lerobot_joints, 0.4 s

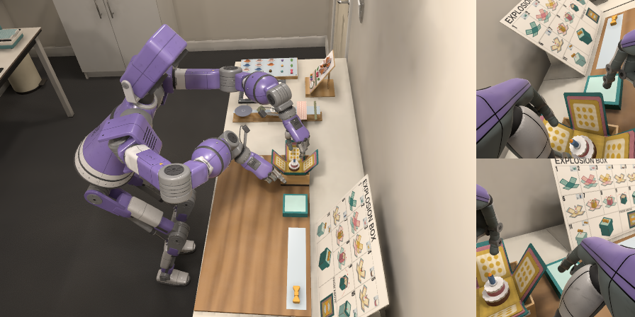R joints -41 133 65 123 43 -74 144, 574 -142 107, 38 37 -85, 71 -71 0, 63, tips 15 -7 124, 15 100 125, 6 43 75, -10 40 66. L joints 117 10 -69 63 73 -68 3, 654 -64 142, 0 1 -100, -68 73 1, 25, tips 15 -18 125, 15 -74 126, 7 -44 74, -10 -40 66. Torso joints 330. Base. Camera 663 -1205 1269, -14 69 -71, 99 10 -10
{"right_j1.pos": -41.0, "right_j2.pos": 132.9, "right_j3.pos": 65.0, "right_j4.pos": 122.5, "right_j5.pos": 42.8, "right_j6.pos": -73.6, "right_j7.pos": 143.6, "right_grip.pos": 66, "right_thumb_x.pos": 14.7, "right_thumb_y.pos": -6.6, "right_thumb_z.pos": 124.2, "right_index_x.pos": 14.6, "right_index_y.pos": 100.0, "right_index_z.pos": 125.1, "right_middle_x.pos": 6.2, "right_middle_y.pos": 43.2, "right_middle_z.pos": 74.5, "right_ring_x.pos": -9.8, "right_ring_y.pos": 40.0, "right_ring_z.pos": 65.8, "left_j1.pos": 116.7, "left_j2.pos": 9.8, "left_j3.pos": -68.8, "left_j4.pos": 63.3, "left_j5.pos": 72.7, "left_j6.pos": -68.2, "left_j7.pos": 3.3, "left_grip.pos": 26, "left_thumb_x.pos": 15.2, "left_thumb_y.pos": -18.4, "left_thumb_z.pos": 124.5, "left_index_x.pos": 15.2, "left_index_y.pos": -73.9, "left_index_z.pos": 125.7, "left_middle_x.pos": 6.5, "left_middle_y.pos": -43.7, "left_middle_z.pos": 74.0, "left_ring_x.pos": -9.8, "left_ring_y.pos": -40.4, "left_ring_z.pos": 65.8, "t1.pos": 330.0, "forward.pos": 0.0, "left.pos": 0.0, "turn_left.pos": 0.0}

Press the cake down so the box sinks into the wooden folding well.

{"right_j1.pos": -41.0, "right_j2.pos": 132.9, "right_j3.pos": 65.0, "right_j4.pos": 122.5, "right_j5.pos": 42.7, "right_j6.pos": -73.6, "right_j7.pos": 143.7, "right_grip.pos": 66, "right_thumb_x.pos": 14.8, "right_thumb_y.pos": -6.5, "right_thumb_z.pos": 124.3, "right_index_x.pos": 14.7, "right_index_y.pos": 99.4, "right_index_z.pos": 125.4, "right_middle_x.pos": 6.2, "right_middle_y.pos": 43.2, "right_middle_z.pos": 74.6, "right_ring_x.pos": -9.8, "right_ring_y.pos": 40.0, "right_ring_z.pos": 65.9, "left_j1.pos": 113.1, "left_j2.pos": 10.1, "left_j3.pos": -69.8, "left_j4.pos": 65.1, "left_j5.pos": 70.3, "left_j6.pos": -65.6, "left_j7.pos": 4.6, "left_grip.pos": 25, "left_thumb_x.pos": 15.2, "left_thumb_y.pos": -19.4, "left_thumb_z.pos": 124.5, "left_index_x.pos": 15.3, "left_index_y.pos": -73.9, "left_index_z.pos": 125.0, "left_middle_x.pos": 6.5, "left_middle_y.pos": -43.7, "left_middle_z.pos": 74.6, "left_ring_x.pos": -9.8, "left_ring_y.pos": -40.4, "left_ring_z.pos": 66.8, "t1.pos": 330.0, "forward.pos": 0.0, "left.pos": 0.0, "turn_left.pos": 0.0}
